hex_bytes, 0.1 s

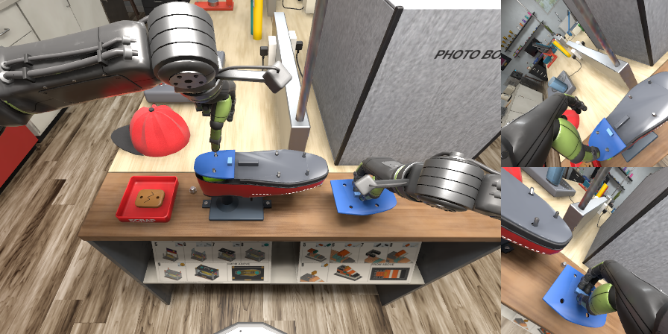R 255 470 314, 0 100 4, -3 -4 100, 5, tips 16 41 124, 24 61 125, 6 60 125, -10 42 56, -22 42 51. L -57 314 357, -9 100 -1, -14 -2 -99, 74, tips 15 -4 125, 23 -92 126, 6 -94 125, -10 -40 66, -21 -39 60. Base. Head 0 50. Camera 1391, 0 77 64, 100 0 0

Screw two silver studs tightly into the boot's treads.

80E8106CE800800800FFF8008008008008008008008008008008008008008008007687A083E81E80D95D6C58007C380180683C802800830800800800800800800800800800800800800
